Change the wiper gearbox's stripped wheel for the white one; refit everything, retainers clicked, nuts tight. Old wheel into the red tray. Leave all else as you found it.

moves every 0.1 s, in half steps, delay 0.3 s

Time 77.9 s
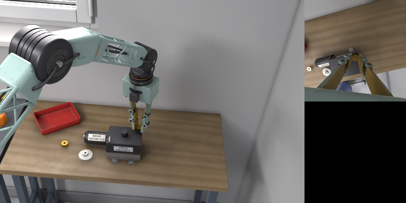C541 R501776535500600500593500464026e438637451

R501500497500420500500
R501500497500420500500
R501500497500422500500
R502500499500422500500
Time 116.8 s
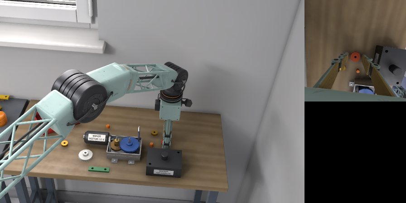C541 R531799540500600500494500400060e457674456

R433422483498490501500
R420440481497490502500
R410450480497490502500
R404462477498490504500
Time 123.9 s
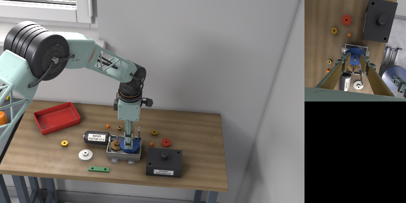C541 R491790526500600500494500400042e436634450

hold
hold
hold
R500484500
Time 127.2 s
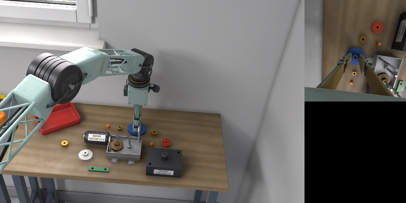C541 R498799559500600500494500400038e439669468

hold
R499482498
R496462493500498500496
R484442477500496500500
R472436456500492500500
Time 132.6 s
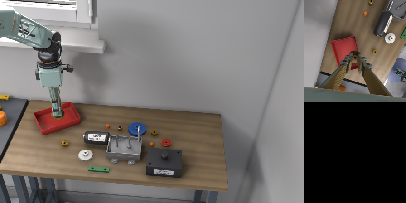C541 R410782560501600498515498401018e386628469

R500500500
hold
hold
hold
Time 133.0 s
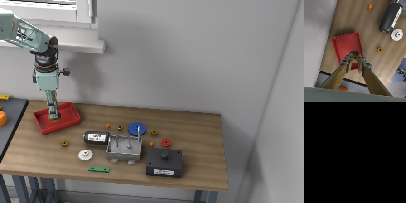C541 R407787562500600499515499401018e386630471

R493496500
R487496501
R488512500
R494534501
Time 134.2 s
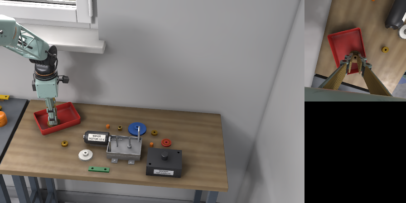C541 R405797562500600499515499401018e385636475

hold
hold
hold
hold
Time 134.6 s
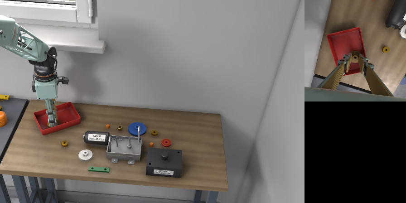C541 R405798562500600500515500401034e385636475

hold
R500478500
R502454499500498500504
R510428490500490500500
R522418478498482501500
R541428455498472501500
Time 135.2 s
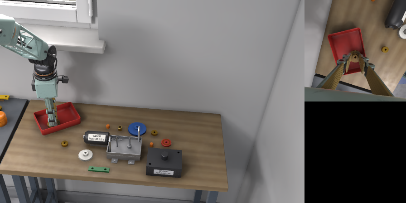C541 R405797562500600500515500401034e385635474

R558452437498464501500
R570480425498460501500
R571496422498458501500
R571512420497456499500
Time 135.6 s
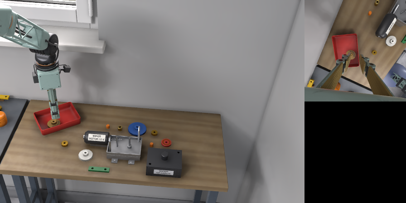C541 R411779555501600501531501405038e386623466

R572522421497458499500
R570530425497458499500
R569536428497458499500
R561538433497462499500
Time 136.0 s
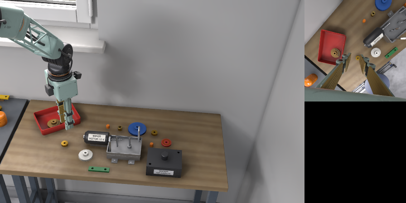C541 R427779538500600502560501420038e396615456

R550542443496468498500
R534538462498478497500
R519528480499490498500
R508516491
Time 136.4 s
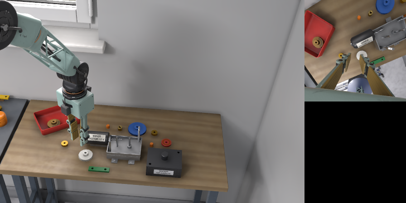C541 R441787523499600501581501442038e407614451

R502508496
R498502501
R499500503499500498500
hold
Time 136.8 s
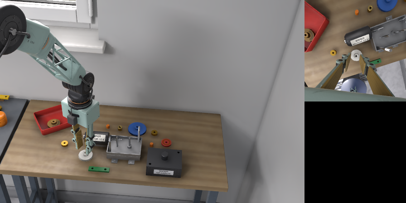C541 R445793518499600501585501448038e411617451

R500500500
R501502497
R503512498
R508524498
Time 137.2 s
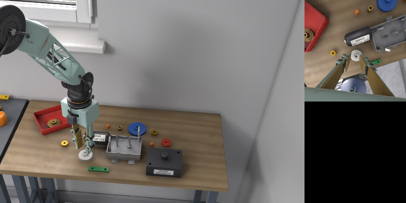C541 R445793519500600500585500448038e411617451

R506528499
R502524499
R500514500
R500508500
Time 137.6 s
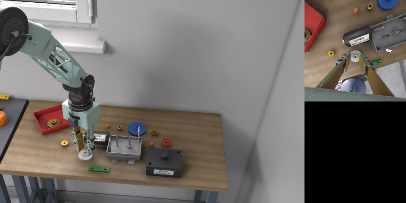C541 R446796518500600500585500448038e412619452

hold
R500500500500500500462
hold
hold
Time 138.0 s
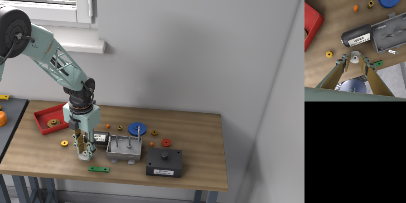C541 R446799518500600500585500448038e413621454

hold
hold
hold
hold
hold
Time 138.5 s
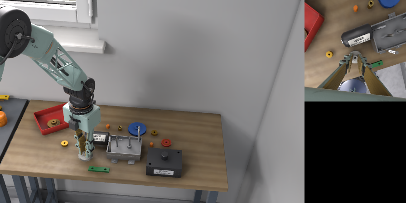C541 R446799518500600500585500448019e413621454

R500476500500502500500
R503450501500506500500
R513422502500518500500
R526408508498532501500
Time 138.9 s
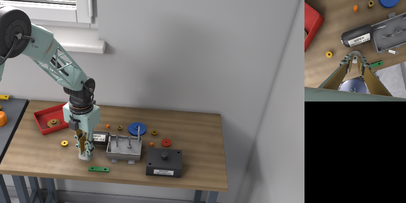C541 R446799518500600500585500448018e413621454

R541404511498540501500
R558410517498544501500
R576428521498546501500
R588442525500546500500
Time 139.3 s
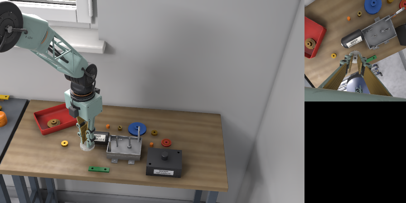C541 R450781519500600501575500433018e411613447

R594468527500546500500
R590494524501546497500
R566530518501544497500
R536550511502538496500
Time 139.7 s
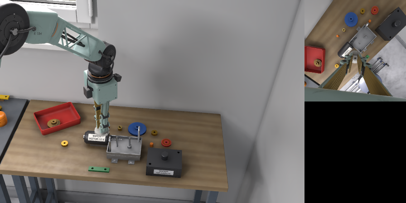C541 R466766524499600500548500412018e416611443

R517554506501526495500
R504544500501514497500
R500526500
R500510500502502499500
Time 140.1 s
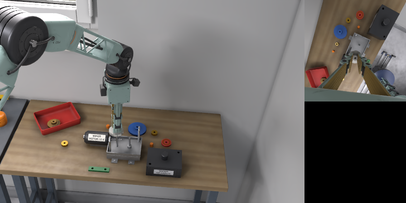C541 R478772527499600499519500402018e425620446

hold
hold
R502502499
R502504499
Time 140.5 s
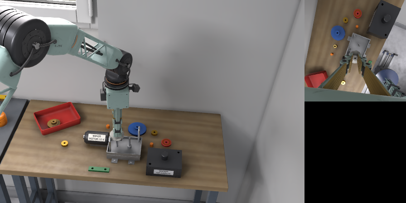C541 R478777527500600500515500401018e426622448

R502508499
R502510499
R500510500
R500510500
R500512500
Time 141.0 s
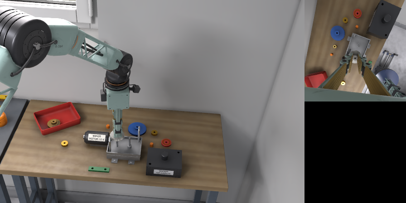C541 R479778527500600500515500401018e426623448

R502514499
R502512499
R502510499
R502510499
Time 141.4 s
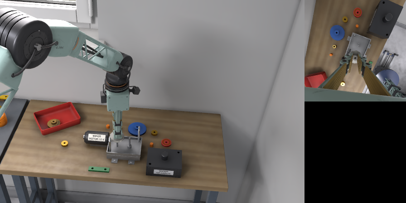C541 R478780527500600500515500401018e427624449

R502510499
R502510499
R502512499
R502510499
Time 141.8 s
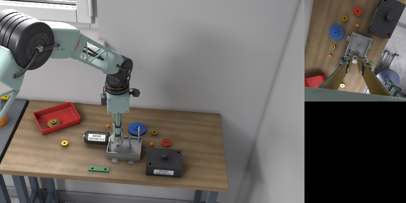C541 R478782527499600500515500401018e427625449

R502510499
R502510499
R502512499
R502512499
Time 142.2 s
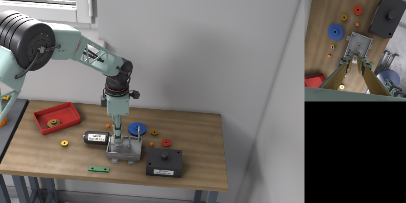C541 R478785527499600500515500401018e428627450

R502512499
R502512499
R502510499
R502510499
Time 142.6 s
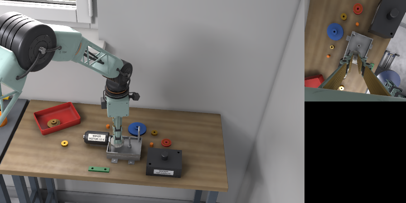C541 R478787527500600500515500401018e428628451

R502510499
R502512499
R502512499
R502510499
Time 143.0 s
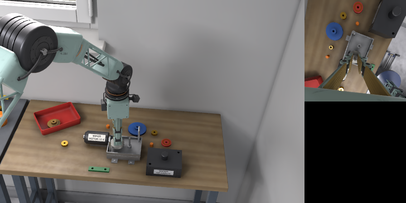C541 R478789527500600500515500401018e429629452

R502510499
R502508499
hold
hold
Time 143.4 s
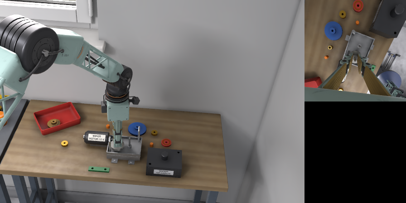C541 R478792527500600500515500401018e429631452

R500500500
hold
hold
hold
R500500500
hold
hold
hold
R500500500500500500517
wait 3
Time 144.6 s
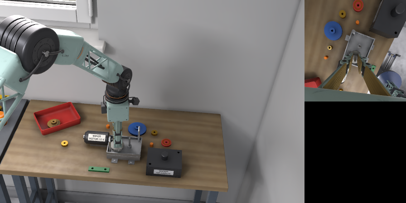C541 R478793527500600500515500401018e429631452

hold
hold
hold
hold
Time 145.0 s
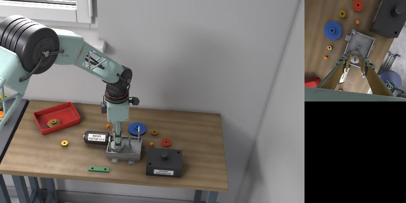C541 R478793527500600500515500401036e429631452

R502480499
R502458499
R502436499
R503432505500500500506
R514446524500504500500
R528470544498508501500
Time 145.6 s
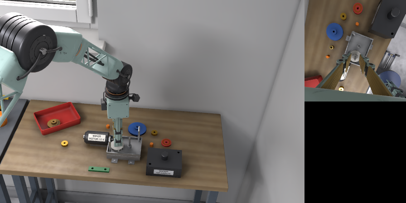C541 R479786527500600500515500401036e429628451

R542504566498512501500
R550524580498514501500
R552540586500514500500
R550552582502514499500
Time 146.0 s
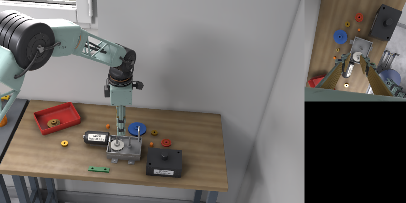C541 R483776534500600500511500401042e428626450

R546554573503514498500
R538554561504514495500
R526548541
R514536524505504497500
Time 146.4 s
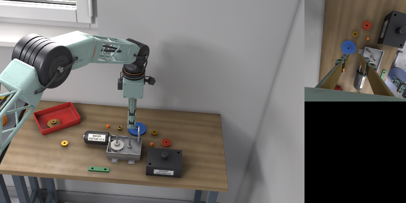C541 R493784551498600498500498400042e435649461

R506522510
R502510503
hold
hold
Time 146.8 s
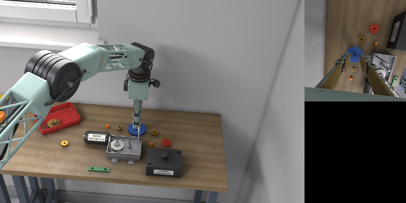C541 R498793559499600499494499400042e438666467

hold
R500502500
hold
hold
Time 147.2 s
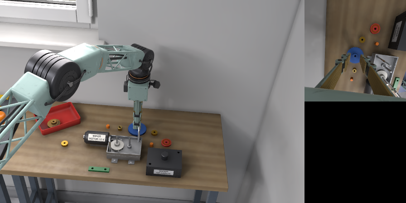C541 R498794559500600500494500400042e438665467

R500512500
R500522500
R500528500
R500520500
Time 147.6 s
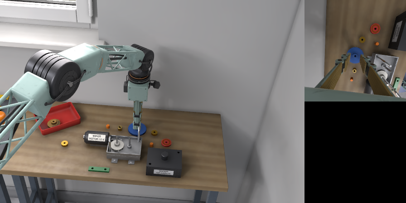C541 R498794559500600500494500400042e438665467

R500512500
R500506500
R500502500
R500502500500500500460
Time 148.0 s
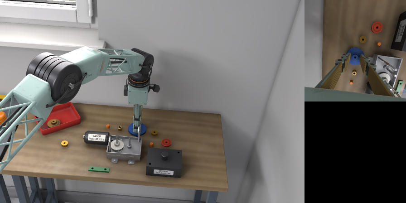C541 R498799559500600500494500400042e439668468

R500500500500500500460
R500500500500500500460
hold
R500500500500500500468
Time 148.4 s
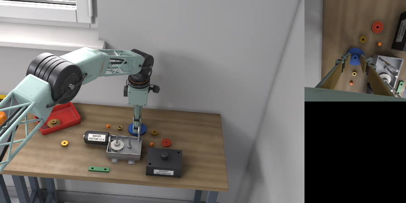C541 R498800559500600500494500400042e439668468

R500500500
hold
hold
hold
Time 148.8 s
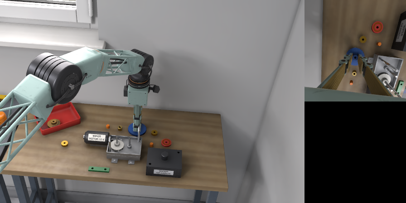C541 R498799559500600500494500400024e439668468

hold
R500478500
R499454498
R497424488
R494408478
R490400462
R490406450
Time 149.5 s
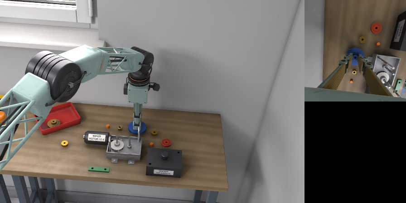C541 R498795559500600500494500400024e438665467

R486416436
R482426425
R479442415
R480462412
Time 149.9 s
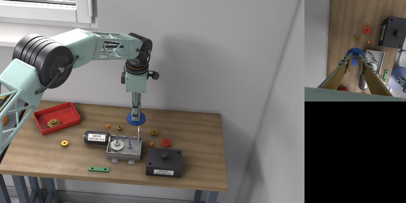C541 R497775551501600502494502400024e435646459

R485492426
R490522446
R493554472
R497568490
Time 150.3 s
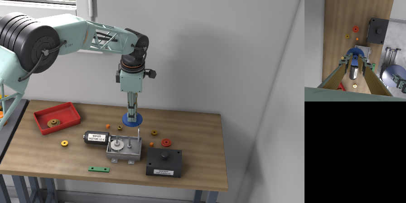C541 R493763536501600502494502400024e431624446

R500562500
R500542500
R499520498
R499508498
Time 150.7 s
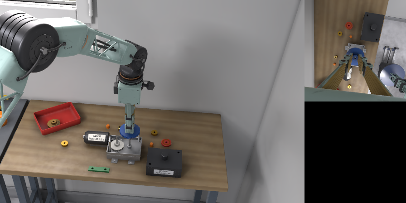C541 R491771526500600500494500400024e432624445

hold
hold
hold
R498502501
